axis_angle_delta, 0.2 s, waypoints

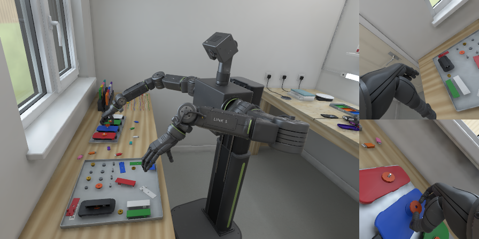R 548 -525 854, 0 0 -100, 100 -8 0, 13, tips 14 20 91, 14 55 92, 5 37 57, -8 34 50, -18 34 46. L 476 272 1083, 0 0 -100, -100 0 0, 81, tips 13 10 103, 18 -89 104, 3 -90 105, -11 -90 102, -24 -88 86. Base. Camera 694 829 1525, -41 -81 -42, -90 42 8

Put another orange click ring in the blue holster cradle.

right position: 0.0 0.0 -0.3; gripper: 1.0; thumb: 0.0 0.2 -0.1; index: 0.1 -0.4 -0.1; middle: 0.0 0.0 0.0; ring: 0.0 0.0 0.0; little: 0.0 0.0 0.0
left position: 0.0 0.0 0.0
base: 0.0 0.0 0.0
